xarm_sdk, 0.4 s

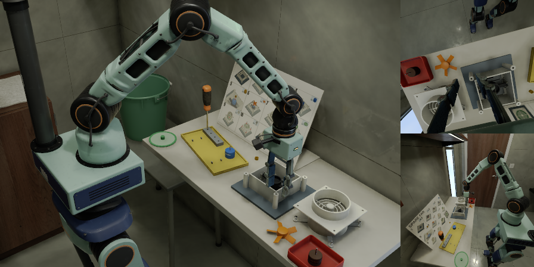R 431 -302 114, 0 -1 -100, -2 100 -1, 50. Base. Camera -381 -992 955, 51 67 -54, 80 -61 0
arm.set_servo_cartesian([431.5, -301.9, 113.9, -179.3, -0.1, -179.0])
arm.set_gripper_position(307)
base.move(0.0, 0.0, 0.0)

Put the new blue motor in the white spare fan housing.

arm.set_servo_cartesian([458.1, -201.6, 115.6, -179.7, -0.1, -178.9])
base.move(-0.2, 0.1, 0.0)
